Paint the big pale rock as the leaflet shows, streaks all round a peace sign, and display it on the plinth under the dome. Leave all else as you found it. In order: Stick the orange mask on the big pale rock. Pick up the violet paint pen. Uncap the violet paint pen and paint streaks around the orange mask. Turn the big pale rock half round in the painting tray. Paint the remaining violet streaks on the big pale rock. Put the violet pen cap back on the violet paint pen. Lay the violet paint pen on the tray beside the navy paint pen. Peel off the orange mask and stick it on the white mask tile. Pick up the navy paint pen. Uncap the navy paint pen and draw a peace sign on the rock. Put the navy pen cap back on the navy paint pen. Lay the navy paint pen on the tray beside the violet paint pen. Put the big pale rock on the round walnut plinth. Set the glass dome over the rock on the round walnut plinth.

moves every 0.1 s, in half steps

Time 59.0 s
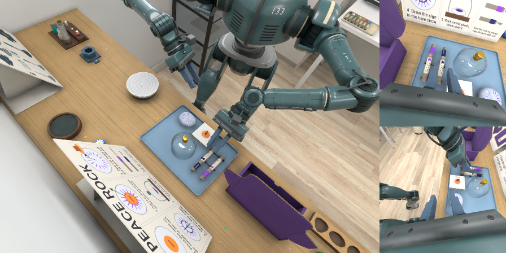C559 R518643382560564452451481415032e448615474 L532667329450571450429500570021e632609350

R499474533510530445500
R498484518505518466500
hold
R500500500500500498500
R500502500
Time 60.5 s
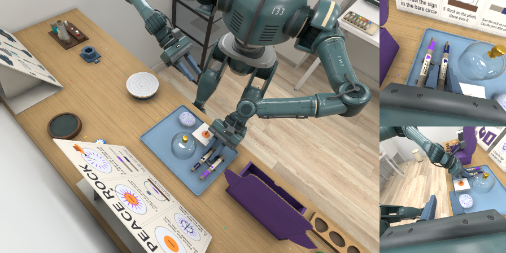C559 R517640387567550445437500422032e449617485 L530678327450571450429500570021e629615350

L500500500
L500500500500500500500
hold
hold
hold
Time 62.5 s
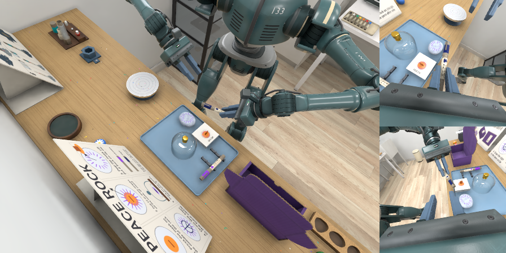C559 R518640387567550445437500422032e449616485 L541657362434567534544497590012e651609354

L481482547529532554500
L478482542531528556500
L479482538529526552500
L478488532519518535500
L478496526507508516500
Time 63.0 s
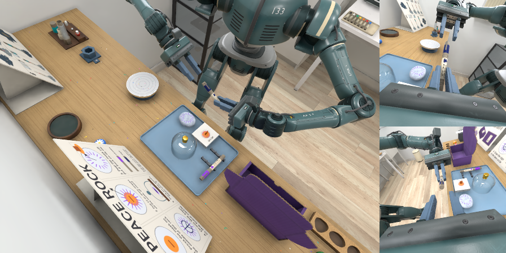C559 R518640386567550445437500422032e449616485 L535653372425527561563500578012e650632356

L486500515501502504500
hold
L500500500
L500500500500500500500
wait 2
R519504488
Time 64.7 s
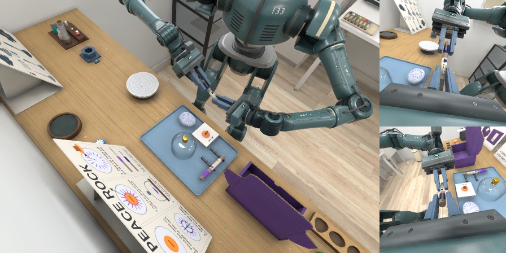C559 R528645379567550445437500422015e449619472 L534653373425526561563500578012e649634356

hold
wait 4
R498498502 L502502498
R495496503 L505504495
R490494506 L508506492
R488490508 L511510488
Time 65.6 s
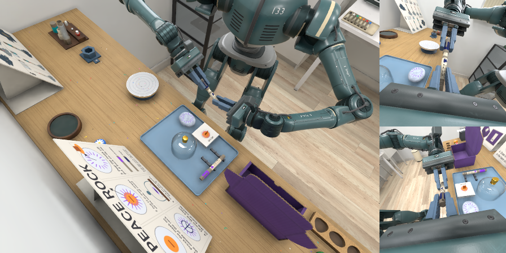C559 R527644380567550445437500422014e449618473 L535654372425526561563500578012e649634356

R490492508 L508506492
R488492508 L508506494
R488492510 L510506492
R490492510 L510506492
hold
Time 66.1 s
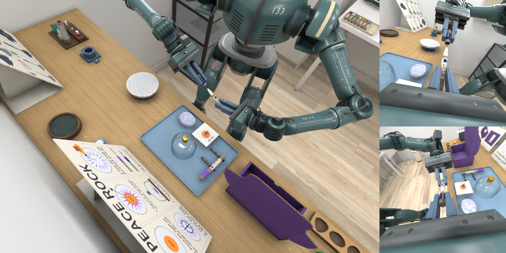C559 R524642382567550445437500422014e448618477 L538656370425526561563500578012e651635357

R500498502
R500500500
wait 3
R478494526 L498494491467502511500e505478495
R454486551 L498488483434504520500
R445484562 L496484483421508521500
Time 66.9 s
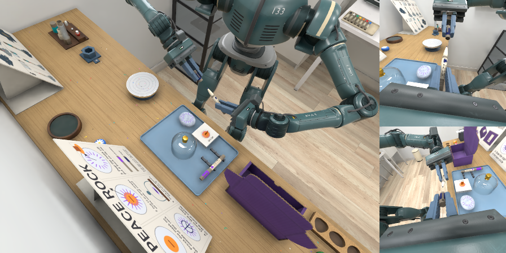C559 R519640387567550445437499423014e449616485 L537654368424534555563523574012e652631356

R448486560 L496486483422512519500
R448484558 L494488480423516516500
R453484555 L493488484423520514500
R470492534 L489488487424524512500
L486490489424528510500e482464490
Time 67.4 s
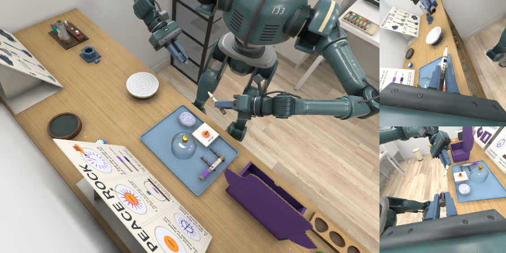C559 R506637402567550445437499423014e453612506 L535650364424556534564573525012e652623355

L484492490427530506500e478462489
L480492496427534506500e472470490
L475494501429536505500e465476490
R500498500 L470496504429538505500e465474490
L467500509429540505500
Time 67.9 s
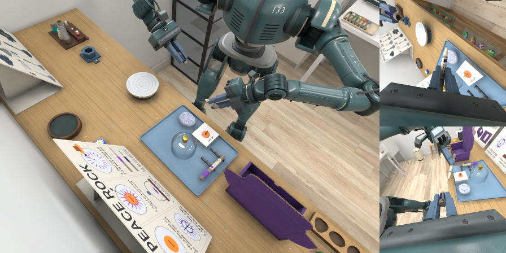C559 R506637402567550445437499423014e453612505 L529648363428568515555568452012e644614352

L462502512432542503500
L458500515432542501500
L455504517433542499500
L457506519433544499500
L459506518437542498500
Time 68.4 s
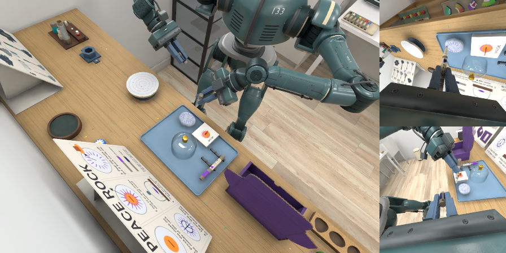C559 R506637402567550445437500423014e453612505 L518649367430571498523520405012e630609350

L470512514460528497500
L484520509482512498500
L493526503
L500526500
L500514500
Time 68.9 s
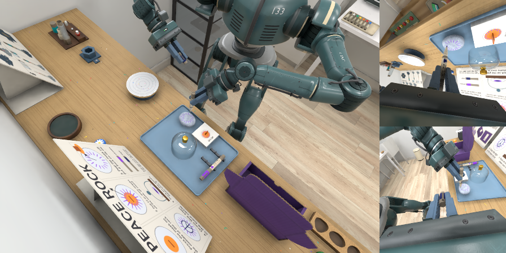C559 R506637402567550445437500423014e453612505 L513655370430571493510500401012e624609351

hold
L500500500
hold
hold
L488502489
L479506477
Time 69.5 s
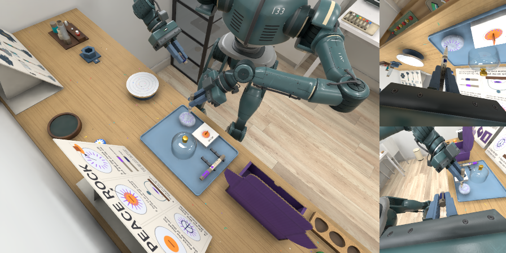C559 R506637402567550445437499423014e453612505 L512656368430571493510500401012e623610351

L473508474
L477508474
L488508481
L498508489500500502500
L506506493
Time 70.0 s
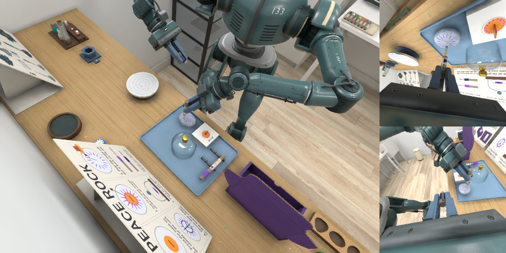C559 R506637402567550445437500423014e453612505 L508658363429570493510500401012e620611351

L508504494
L510504494
L512502494e508490500
L511502496e506492499
L511502498
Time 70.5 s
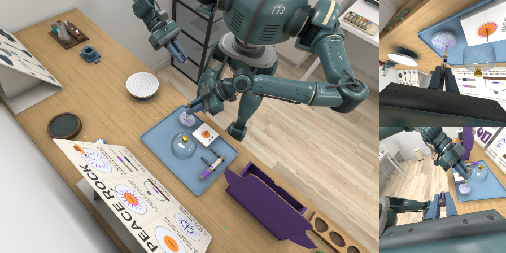C559 R506637402567550445437499422014e453612505 L510658362429570493510500401012e623611351

L512502501
L512502503
L509502504
L509502506
L508502508
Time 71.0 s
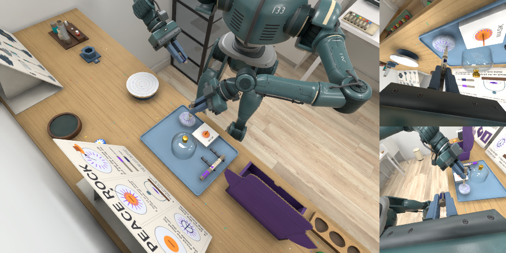C559 R506637402567550445437500423014e453611505 L513658362429570493510500401012e625611350

L506502510
L504502511
L501502513
L499502512
L499502512
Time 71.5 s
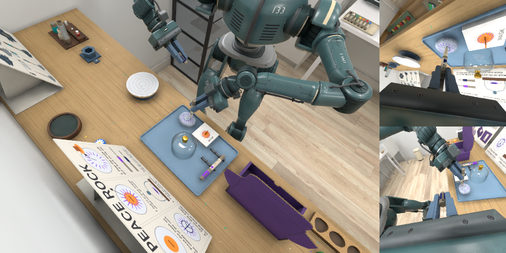C559 R506637402567550445437499423014e453611505 L514658365429570492510500401012e626611350

L497502514
L493502513
L492500510
L492500508
L490502508
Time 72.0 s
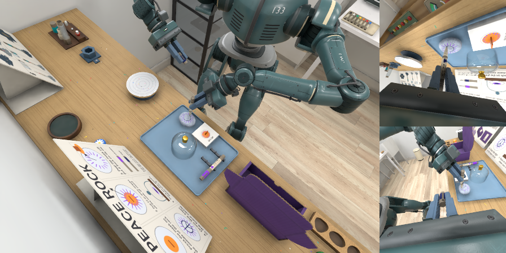C559 R506637402567550445437499423014e453611505 L513658368430571493510500401012e624611350

L488502506
L487500503
L487500501
L488502499
L486502499
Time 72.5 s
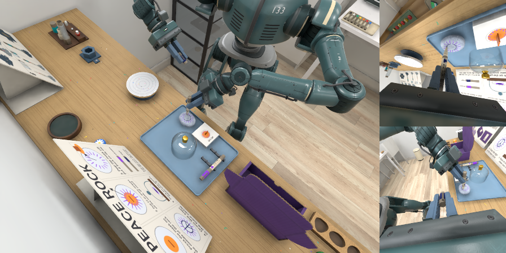C559 R506637402567550445437499423014e453611505 L510658368430571493510500401012e621611351

L486502497
L489500493
L492500492
L492502490
L494502488
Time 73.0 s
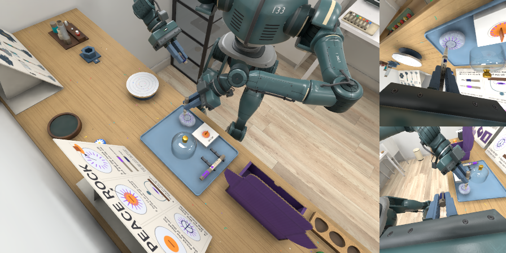C559 R506637402567550445437499423014e453611505 L508658366429570493510500401012e619611351

L496502489
L499502487
L499502487
L501502488
L505500489
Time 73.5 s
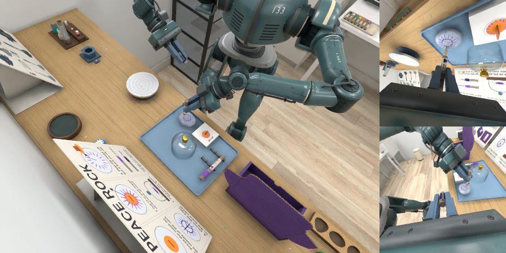C559 R506637402567550445437499423014e453611505 L508658364429570493510501401012e620611351

L504500491
L504502493
L506502499
L508502508
L510502512
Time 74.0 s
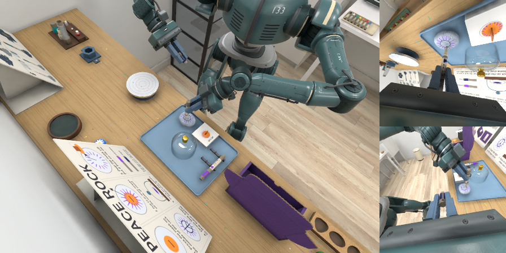C559 R506637402567550445437500423014e453611505 L510658364429570493510500401012e622611351

L511502513
L511502513
L511502513
L511502513
L511502513
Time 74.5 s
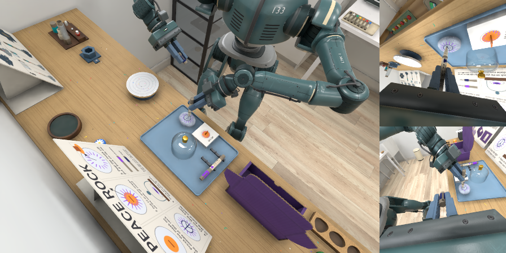C559 R506637402567550445437500423014e453611505 L513658367429570493510500401012e624611350

L508496508
L504492499
L504494491
L505498485
L503504488
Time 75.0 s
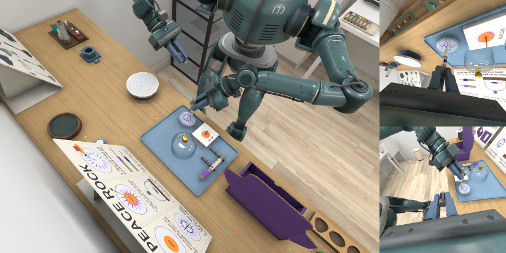C559 R506637402567550445437500423014e453611505 L514657366429571493510500401012e626611350

L497508495
L492506500
L487504501
L484502500
L484502500
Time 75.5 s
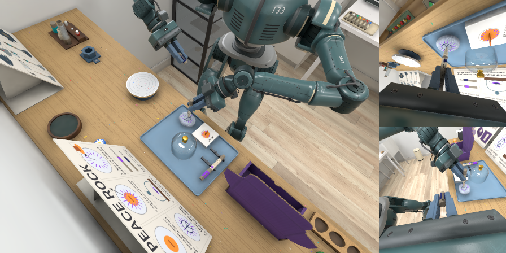C559 R506637402567550445437499423014e453611505 L512658365429571493510500401012e624611350

L490502500
hold
L501502504
L501502513
L500502516
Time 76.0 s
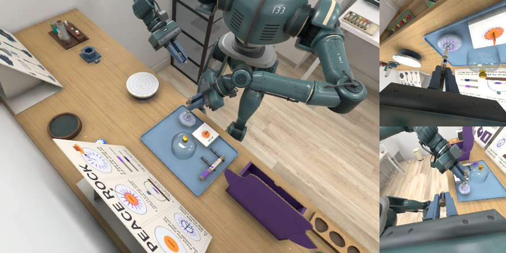C559 R506637402567550445437500423014e453611505 L511658366429570493510500401012e622611351

L500500516
L499496512
L501490506
L509486506
L516488510
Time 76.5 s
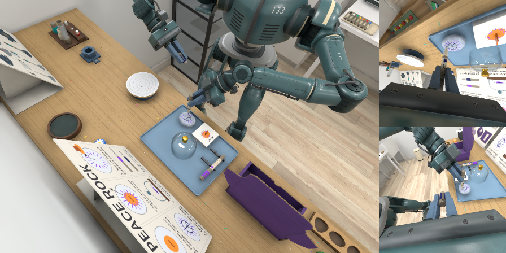C559 R506637402567550445437500423014e453611505 L512656369429571493510500401012e622610351

L513494507
hold
hold
hold
hold
L505478503
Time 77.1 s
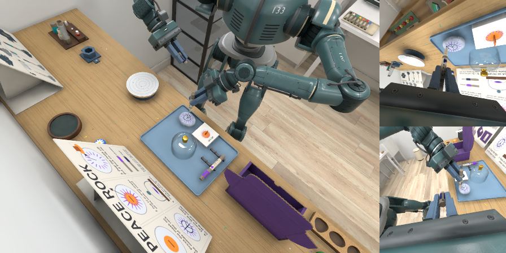C559 R506637402567550445437500423014e453611505 L513655370429571493510500401012e624610350

L516460502504498499500
L530468492529482500500
L543488481555464502500
Re500502500 L548496476567456503500e563518502
L548496478569454501500
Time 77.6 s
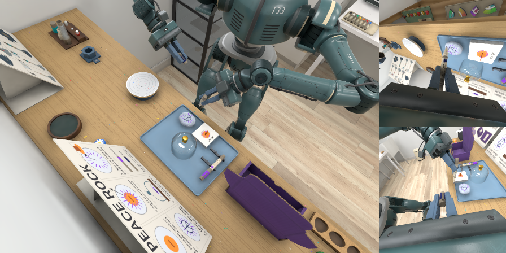C559 R506637402567550445437500423014e453611505 L523649366429571503535539415012e635610350

L543496483570456499500
L538500484570458497500
L534502487571460495500
L530504492571460495500
L527506498571462495500
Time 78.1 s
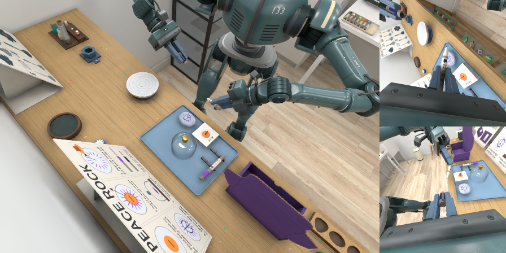C559 R506637402567550445437500423014e453612505 L533649363427565521561576476012e648617353

L522506501573464494500
L518508504576466492500
R506500493 L514510509576470490500e521522509
R529502463 L512514511576474488500
R552502432e474516406 L507514514576480488500
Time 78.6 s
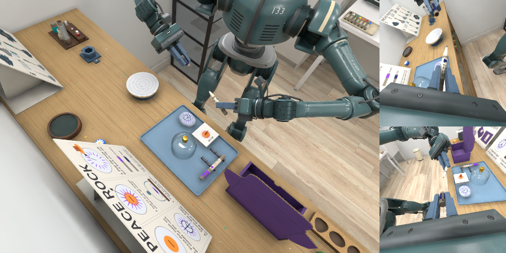C559 R510637396567550445437500422014e452613501 L537652365424550541564560547012e654624355

R557506427 L505516513579482485500
R552512440 L504514517578486483500
R543518456 L503514521578490481500
R534522469 L500512518572494479500
R525518479 L497506514544496487500
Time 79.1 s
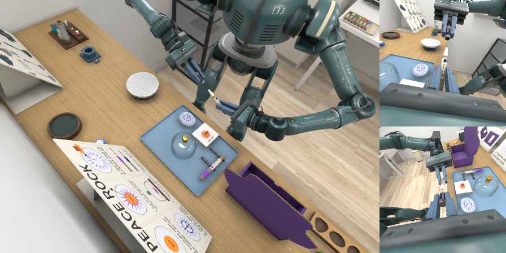C559 R523641383567550445437500422014e448617479 L538656369425527560563503578012e652634357

R517512487 L492496510513498495500
R512510490 L490492510
R510510490 L490492510
R510508490 L490494506
R510506494 L493494505
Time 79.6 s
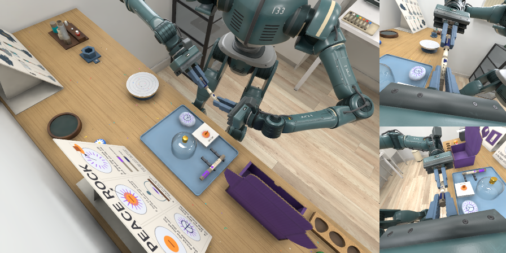C559 R526644380567550445437500422014e449618474 L536654372425526560563500578012e650634357

R505504497
hold
hold
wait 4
R502498498 L500500502
L498500502
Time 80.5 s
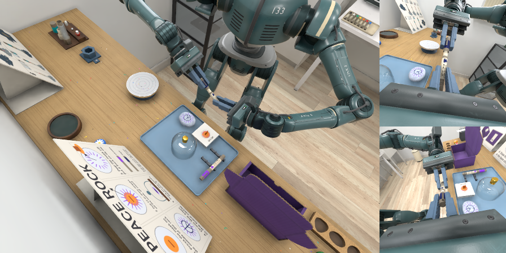C559 R527644380567550445437500422014e449618473 L535654372425526560563500578012e650634357

R502500498
R502502498 L498498502
hold
R500504500
hold
R500504500
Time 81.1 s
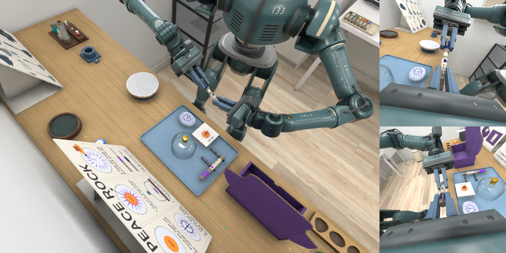C559 R527644380567550445437500422014e449618473 L535654372425527560563500578012e650633356

R502502498
hold
L498500502
hold
hold
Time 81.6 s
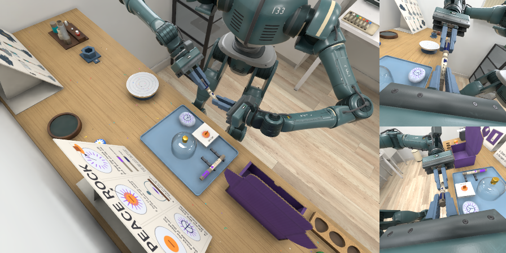C559 R527645379567550445437500422014e449618473 L535653372425526560563500578012e649634356

hold
R503502497 L500498502
R508504494 L495496503
R510506492 L493496505
R510506492 L492494506
R512506492 L489492512
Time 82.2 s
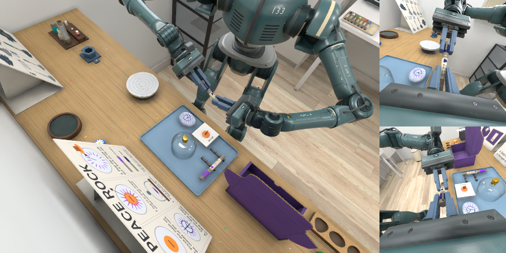C559 R528645378567550445437499423014e449619471 L534653372425527560562500578012e649633356

R514508493 L487490513
R514510493 L486490515
R516510493 L486490517
hold
hold
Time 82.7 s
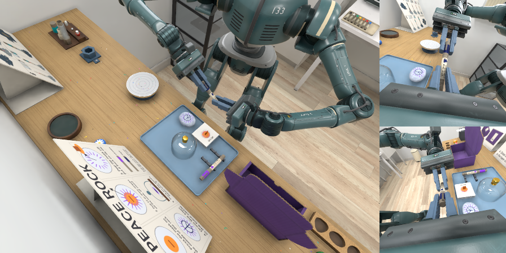C559 R528645378567550445436499423014e449619471 L534653372425528559562500578012e649633356

R509504498 L489492514
R503500503 L493494511503502503500
R501498504 L499498506e498496498
R499498504e499492504 L502500502e500496498
R498496502 L502502498
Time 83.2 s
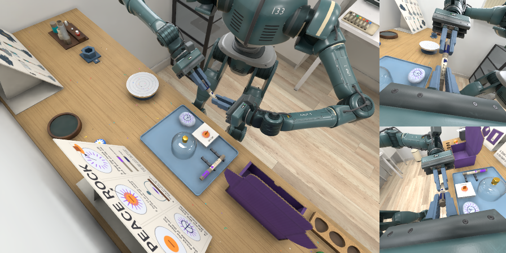C559 R528645379567550445437500423014e449618471 L534653373425526560562500578012e649632356

R498498502 L502502498
hold
hold
R500498500 L500500498
R500500500500500500516 L500500500
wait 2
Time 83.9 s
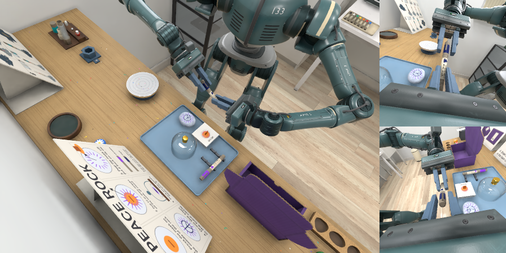C559 R528645379567551445437500423030e449618471 L534653373425526561563500578012e649633356

hold
R498498502 L502502498
R480484516 L513510489
R459468526500502500500 L523516479498498498500
R439452507503512503500 L520516476488490481500
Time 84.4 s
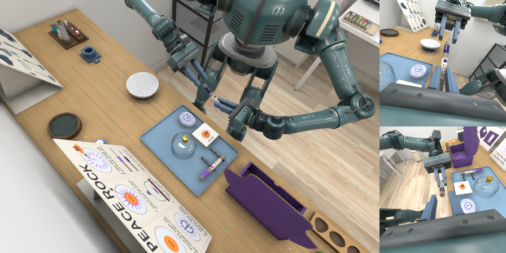C559 R522640382566551444435500424030e448617477 L537656370425529559561499579012e651633357

R429442478506526508503 L510514474478480460500
R427446467508544508500 L504512472473474449500
R435460471509558506500 L505510468471472448500
R446480476507564506500 L507506469471472448500
R455498480507566504500 L507502467472470451500e458388495
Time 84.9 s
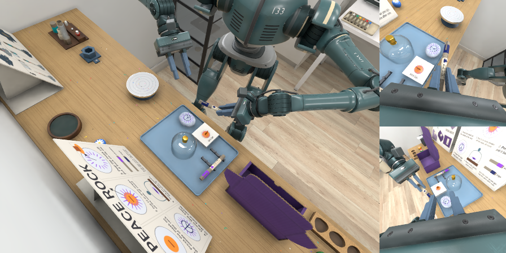C559 R506630375536558427410500456033e448609480 L539658363435569532543498590012e649609353

R463514482506566501500 L505492460485456468500e477412503
R469524485504566501500 L500482453496442491500e498440510
R474528488504568501500 L502480447499436504500
R477530495504566499500 L502482445501434506500
R478530499504566499500 L501486443500432508500
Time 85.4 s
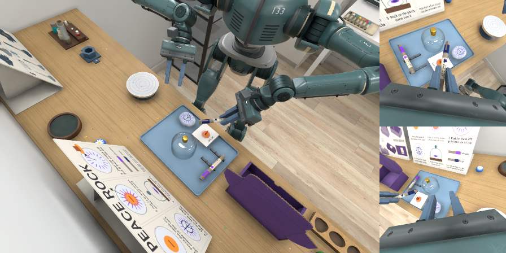C559 R497637372484563424402500521033e449609466 L540654348437577491486500599012e647591355

R481526504504562499500e518496418 L497492440498434508500
R489516504502540500500 L492500435496434507500
L484512435496434507500
L470532440496440509500
R500500502 L465552447494450509500
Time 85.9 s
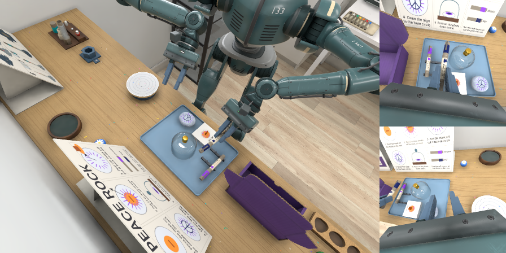C559 R495640373466564431410500544033e452608454 L535658332448572455435500576012e637592353

L477556466495470505500
L490550488
L500530498
hold
L500500500
hold
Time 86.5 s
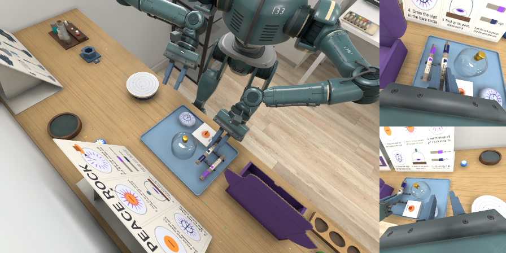C559 R495640373466564431410500544033e452608454 L533667329451571449428500570012e630600351

hold
L490532490e488516497
L482560482e472534496
L487556487e478532497
L497534495
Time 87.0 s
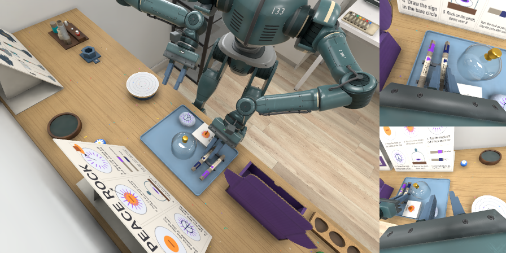C559 R495640373466564431410500544033e452608454 L530677327451571449428501570012e626605351

L502516500
hold
L500500500
hold
R505506497500502500540 L500500500500500500510
R531536482500518500540 L500500500500500500509
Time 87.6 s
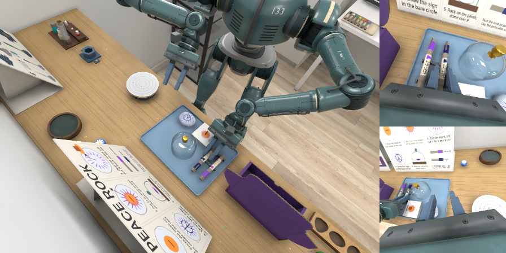C559 R496641372465564432411500546038e452609453 L530678327451571449428500570022e625606351

R559568464500534500540 L500496500
R576582455500540500538e584520355 L500474498
R570578460500538500500e594494373 L502448498500500502511
R546564476498526502500e572486416 L517432489500498502500
R525552489498512500500e540492458 L534432475500494500500
